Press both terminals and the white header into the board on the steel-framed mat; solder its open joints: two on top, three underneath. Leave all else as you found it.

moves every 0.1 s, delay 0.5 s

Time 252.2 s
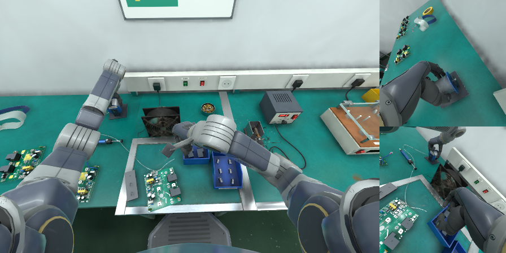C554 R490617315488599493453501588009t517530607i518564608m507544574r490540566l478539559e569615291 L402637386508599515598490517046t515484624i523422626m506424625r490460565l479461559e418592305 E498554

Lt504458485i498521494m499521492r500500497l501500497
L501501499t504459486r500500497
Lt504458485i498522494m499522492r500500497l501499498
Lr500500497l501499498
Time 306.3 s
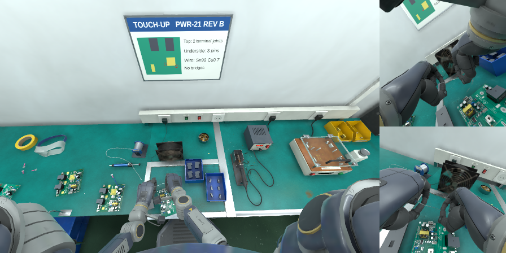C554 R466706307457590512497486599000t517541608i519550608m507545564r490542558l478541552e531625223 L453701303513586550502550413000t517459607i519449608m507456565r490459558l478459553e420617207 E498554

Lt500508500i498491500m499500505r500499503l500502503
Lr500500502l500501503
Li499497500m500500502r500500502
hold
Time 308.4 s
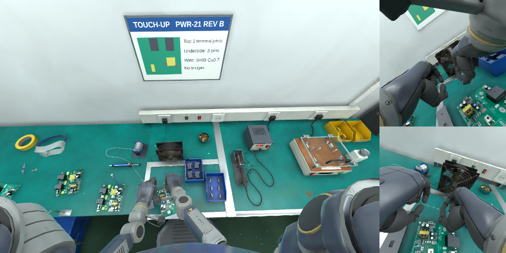C554 R466706307457590512497486599000t517541608i519550608m507545564r490542558l478541552e531625223 L453700303513586550502550413000t517462607i519444608m506456575r490460566l479461559e421616206 E498554

Lt500495499
hold
Lt501495499
Lt501496499i500501499
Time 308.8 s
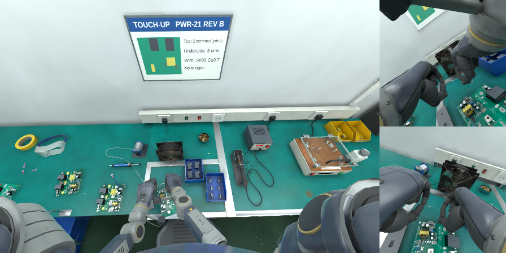C554 R466706307457590512497486599000t517541608i519550608m507545564r490542558l478541552e531625223 L453700303513586550502550413000t517459607i519449608m506456575r490460566l479461559e421616206 E498554

Lt501497497i500504497m500500499
Lt501495496i501505496m500500497r500500497l501500497
hold
Li501505497m500500497r500500497
Lm500500497r500500497l501500497
Lm500500497
Lm500500497r500500497
Lm500500497l500499498
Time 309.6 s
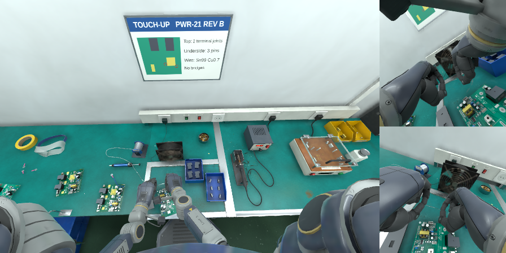C554 R466706307457590512497486599000t517541608i519550608m507545564r490542558l478541552e531625223 L453700303513586550502550413000t517458607i519449608m506456573r490460564l479461558e421616206 E498554

Lm500500497r500499498
Lm500500497
Ll500499499
Lr499499499
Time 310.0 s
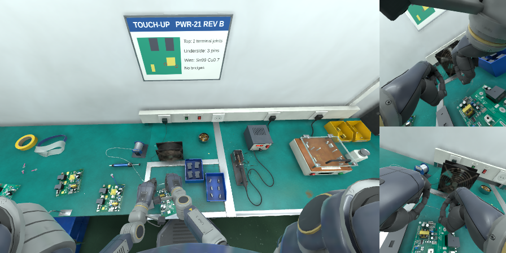C554 R466706307457590512497486599000t517541608i519550608m507545564r490542558l478541552e531625223 L453700303513586550502550413000t517458607i519449608m506456569r490460560l479461554e421616206 E498554

hold
Lr500499499
hold
hold
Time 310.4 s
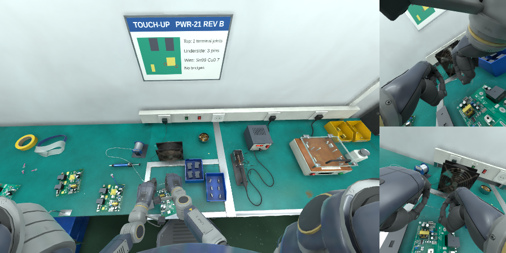C554 R466706307457590512497486599000t517541608i519550608m507545564r490542558l478541552e531625223 L453700303513586550502550413000t517458607i519449608m506456565r490458558l479459552e421616206 E498554

L500500500
L500501501
L499502501
L499502501
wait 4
Rt501504497i501496497m500499501r500500501
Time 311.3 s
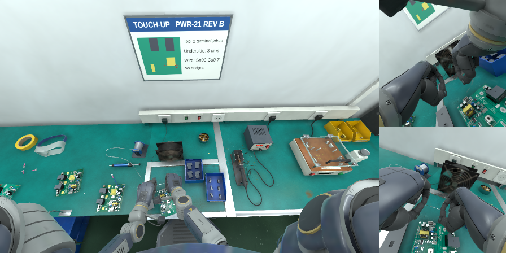C554 R466706307457590512498486599000t517541608i519550608m507545564r490542558l478541552e531625223 L453701303513586550502550413000t517458607i519449608m506456565r490458557l479459552e420617206 E498554

Rt501498498i500503498m500500502r501498503l501499503
Rt501492498i499510499m499500505r500499506l500499503
Rt501491500i499511500m500499504l500499506
Rt500493500i499508501m500500503r500500504
Rm500500502l501499503
Rm500500505r500500502
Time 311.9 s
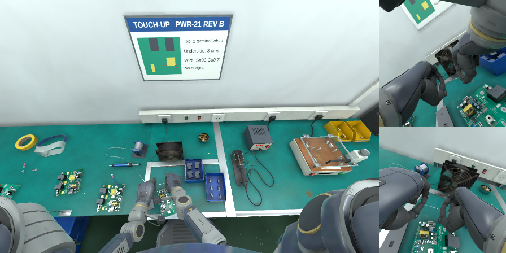C554 R466706307457590512498486599000t517541607i519551608m507544565r490542558l478541553e531625223 L453701303513586550502550413000t517458607i519449608m506456565r490458557l479459552e420617207 E498554

hold
Rr500500501
hold
hold
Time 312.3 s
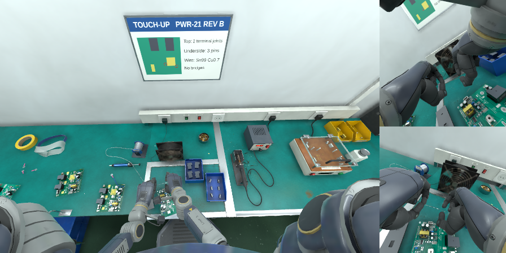C554 R466706307457590512497486599006t518532606i518562608m507544569r490541564l478540559e531625223 L453701303513586550502550413000t517458607i519449608m506456565r490458557l479459552e420617206 E498554

hold
hold
hold
R506499500
R513499500
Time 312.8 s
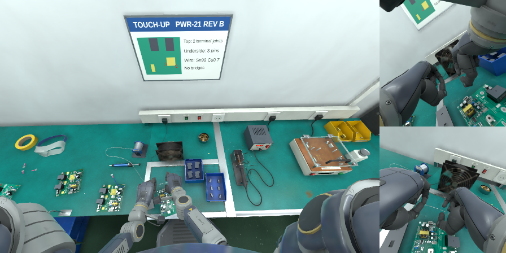C554 R466706307457590512497486599007t517531606i518562608m507544574r490540566l479539559e531625223 L453701303513586550502550413000t517458607i519449608m506456565r490458557l479459552e420617206 E498554

R516497500e500496491
R517496500500500499500e501497491
R519493502500500497500e520504497
R521490503499499496500e536509503
R522486505499499495500
R528479507498498493500
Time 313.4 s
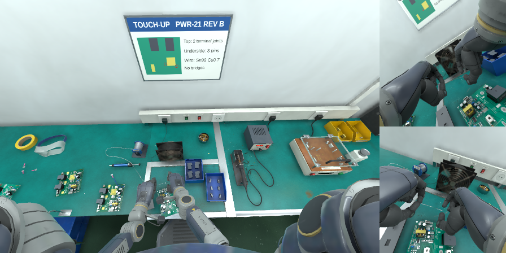C554 R470706307457590512498486599007t517531606i518562608m507544574r490540566l479539559e532624220 L453701303513586550502550413000t517458607i519449608m506456565r490458557l479459552e420617206 E498554

R536472509498498490500
R539470509498498489500
R542471508498499489500
R543473507499500489500
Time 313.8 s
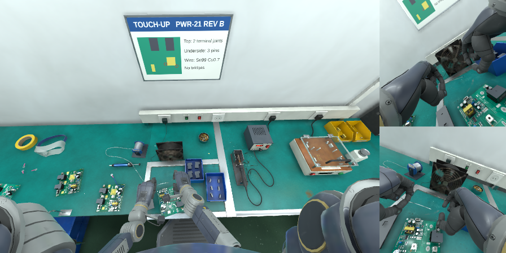C554 R478702308461592511496486599007t517531606i518562608m507544574r490540566l479539559e540626220 L453701303513586550502550413000t517458607i519449608m506456565r490458557l479459552e420617207 E498554

R544475506500501489500
R544476506500503490500
R542478505500504491500
R537481504500503492500
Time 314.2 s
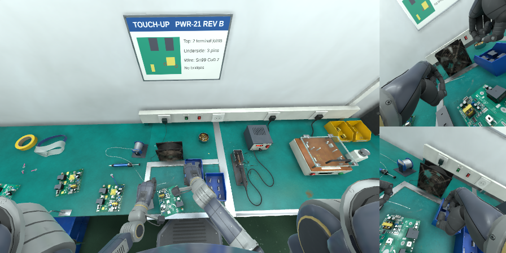C554 R496689312476597508492490599007t517531606i518562608m507544574r490540566l479539559e553626218 L453701303513586550502550413000t517458607i519449608m506456565r490458557l479459552e420617206 E498554

R530485503501502493500
R522489503501502495500
R516492502500502496500
R509496501
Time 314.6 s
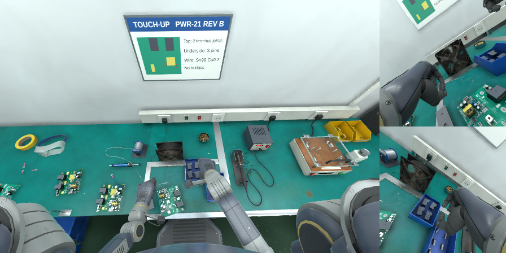C554 R516678315491599508494492599007t517531606i518562608m507544574r490540566l479539559e554623213 L453701303513586550502550413000t517458607i519449608m506456565r490458557l479459552e420617206 E498554

hold
hold
hold
hold
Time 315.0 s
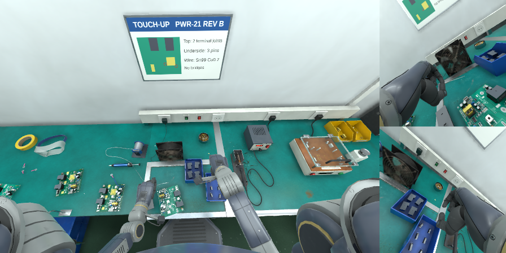C554 R526673316499600509496491600007t517531606i518562608m507544574r490540566l479539559e554622212 L453701303513586550502550413000t517458607i519449608m506456565r490458557l479459552e420617206 E498554

hold
R499500500
R498500500
R499500500
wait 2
L500500499498500501500
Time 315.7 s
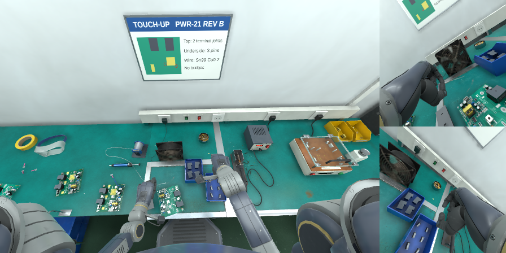C554 R527673316500600509497491600007t517531606i518562608m507544574r490540566l479539559e554623212 L453701303513586550502550413000t517458607i519449608m506456565r490458557l479459552e420617206 E498554

L499499498496501502500
L499499497495501502500
L499499497494500502500
L499499497494500502500
L499499497494501503500
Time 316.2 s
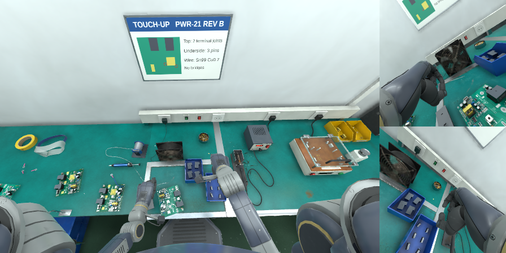C554 R526673316500600508497492600007t517531606i518562608m507544574r490540566l479539559e554623212 L453701303513586550502550413000t517458607i519449608m506456565r490458557l479459552e420617206 E498554

L499499497494501503500
L499499497494500502500
L499499497494500502500
L499499497494501502500
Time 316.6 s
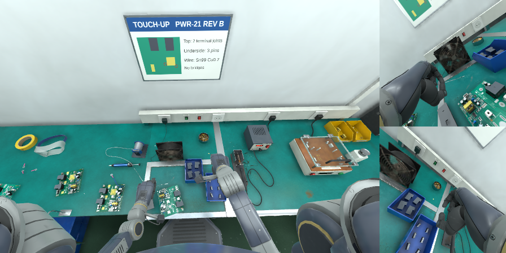C554 R527673316500600508497492600007t517531606i518562608m507544574r490540566l479539559e554623212 L452701302510590542500542409000t517458607i519449608m506456565r490458557l479459552e423616203 E498554

L499499497494501502500
L499500497494500503500
L499500497495500503500
L499499497495501502500
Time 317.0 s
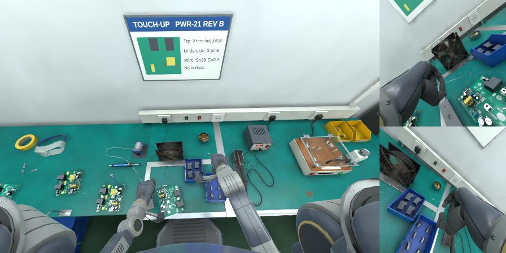C554 R526673316500600508497492600007t517531606i518562608m507544574r490540566l479539559e554623212 L451701300507594533497534406000t517458607i519449608m506456565r490458557l479459552e430615199 E498554

L499499497494501502500
L499500497494500502500e535500503
L499499498494500502500
L499499498494500502500
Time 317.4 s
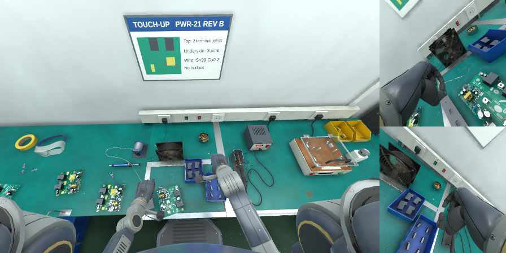C554 R527673316500600508497492600007t517531606i518562608m507544574r490540566l479539559e554623212 L451701299504597526496526403000t517458607i519449608m506456565r490458557l479459552e438615197 E498554

L499500498494501503500
L498500497494501503500
L498499497495500502500
L499499497496500501500
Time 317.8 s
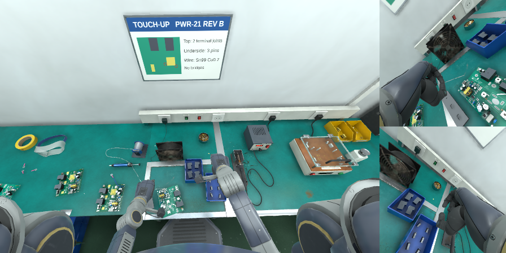C554 R526673316500600509497491600007t517531606i518562608m507544574r490540566l479539559e554623212 L450701297500599516494516402000t517458607i519449608m506456565r490458557l479459552e455615198 E498554

L500500498497500501500
hold
hold
L500500500
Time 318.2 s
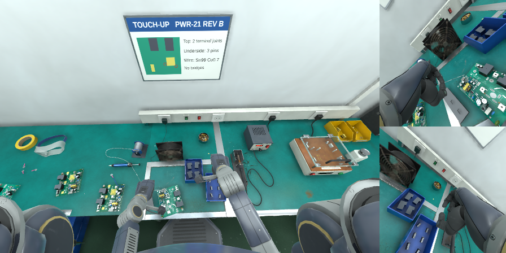C554 R526673316500600508497492600007t517531606i518562608m507544574r490540566l479539559e554623212 L449701296496600507493507400000t517458607i519449608m506456565r490458557l479459552e464615201 E498554

hold
hold
hold
L499500500
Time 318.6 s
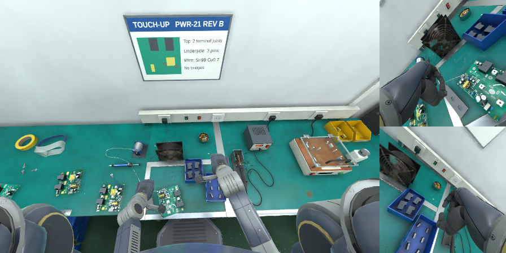C554 R526673316500600508497492600007t517531606i518562608m507544574r490540566l479539559e554623212 L449701295495600504493504400000t517458607i519449608m506456565r490458557l479459552e466615202 E498554

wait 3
R500499500
R498498502500500501500
R495495506501501502500
R492492511501502504500
R490489516501503505500
R488485520501503506500e493509519
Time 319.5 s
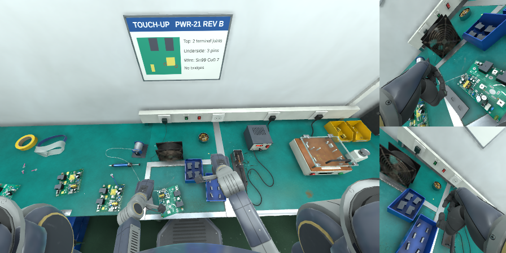C554 R526673316500600508497492600007t517531606i518562608m507544574r490540566l479539559e554623212 L449701296495600504493504400000t517458607i519449608m506456565r490458557l479459552e466615202 E498554

R486481524501504508500e493510523
R485477527502504508500e495510528
R484473529502504508500e497510532
R485469530502503509500e498510537
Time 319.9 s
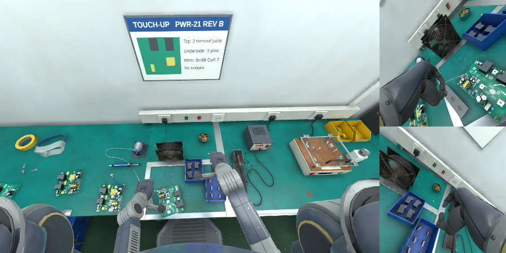C554 R524671320496599510499490600007t517531606i518562608m507544574r490540566l479539559e553625217 L449701296495600504493504400000t517458607i519449608m506456565r490458557l479459552e466615202 E498554

R487466531502503509500e500508540
R488463531502503508500
R491462530502503507500
R493461527501502506500e508500547
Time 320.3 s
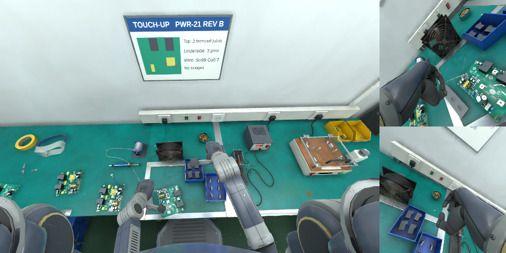C554 R518663330487598512505489599007t517531606i518562608m507544574r490540566l479539559e551628225 L449701295495600504493504400000t517458607i519449608m506456565r490458557l479459552e466615202 E498554

R497460524501502504500e513496549
R502461522501502502500e516492549
R505463519501502500500e518488547
R509465516500503498500e520484545
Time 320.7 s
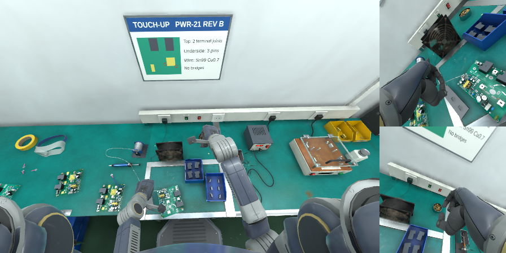C554 R511647345474595516512487598007t517531606i518562608m507544574r490540566l479539559e552632247 L449701295495600504493504400000t517458607i519449608m506456565r490458557l479459552e466615202 E498554

R512467513500503497500e523480543
R515471510499504495500e525477539
R519475507499505494500e525475535
R522477506499505493500e526473530
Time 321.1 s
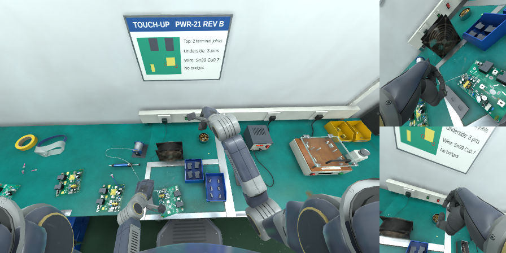C554 R510630356470594518516486598007t517531606i518562608m507544574r490540566l479539559e558629268 L449701295495600504493504400000t517458607i519449608m506456565r490458557l479459552e466615202 E498554

R524480504498506492500e525472527
R524482502498507492500e524471523
R524485500498507492500e522472518
R524486499499507492500e520474514
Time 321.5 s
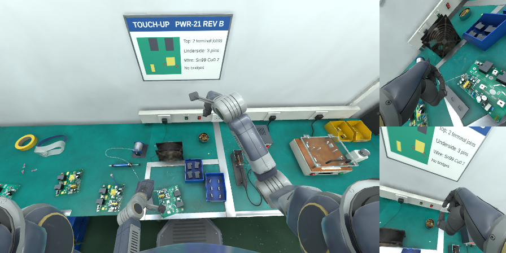C554 R517616362477595519521486597007t517531606i518562608m507544574r490540566l479539559e569619285 L449701295495600504493504400000t517458607i519449608m506456565r490458557l479459552e466615201 E498554

R522488499499506492500e518476511
R519490498499506493500e515479509
R517492498499505494500e512482507
R513493498499504496500e509487505
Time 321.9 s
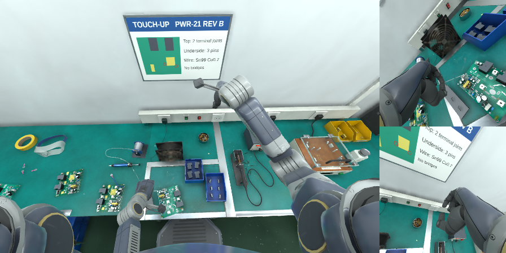C554 R528608364490598518529485595007t517531606i518562608m507544574r490540566l479539559e580607295 L449701295495600504493504400000t517458607i519449608m506456565r490458557l479459552e466615201 E498554

R509495498499503497500e505491503
R504497498e503495501
hold
hold
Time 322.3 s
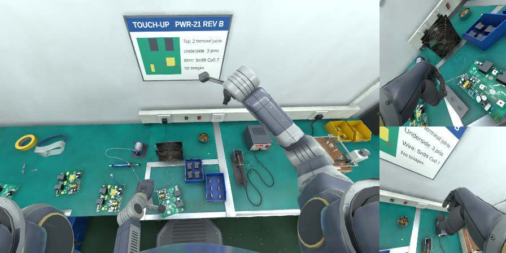C554 R537604363501599517535484592007t517531606i518562608m507544574r490540566l479539559e585600298 L449701295495600504493504400000t517458607i519449608m506456565r490458557l479459552e465615201 E498554

hold
hold
hold
R499499498
